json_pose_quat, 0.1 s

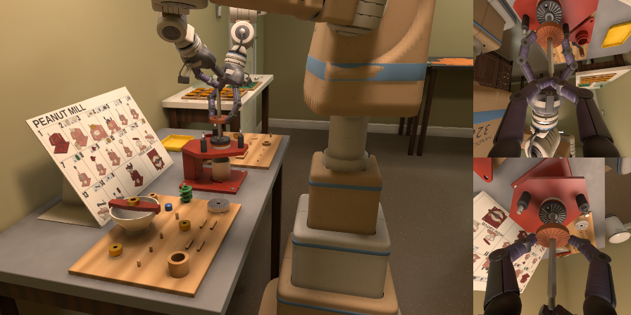R 359 8 209, 21 36 -91, -86 51 0, 50, tips 0 -33 145, 0 34 146. L 363 17 301, -19 -69 -70, 96 -27 0, 0, tips 0 3 146, 0 -9 147. Base. Camera 65 969 478, 23 -90 -37, -97 -24 -2
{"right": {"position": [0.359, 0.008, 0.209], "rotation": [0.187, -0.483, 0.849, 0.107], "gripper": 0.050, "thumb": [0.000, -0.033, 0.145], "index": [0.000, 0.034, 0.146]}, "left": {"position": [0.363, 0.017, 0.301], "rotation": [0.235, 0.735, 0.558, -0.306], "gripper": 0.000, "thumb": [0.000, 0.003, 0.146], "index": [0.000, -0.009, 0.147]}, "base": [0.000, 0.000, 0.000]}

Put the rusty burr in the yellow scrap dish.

{"right": {"position": [0.360, 0.008, 0.237], "gripper": 0.035, "thumb": [0.000, 0.005, 0.129], "index": [0.000, -0.019, 0.119]}, "left": {"position": [0.363, 0.017, 0.298], "rotation": [0.232, 0.734, 0.560, -0.305], "thumb": [0.000, -0.001, 0.143], "index": [0.000, 0.001, 0.143]}}
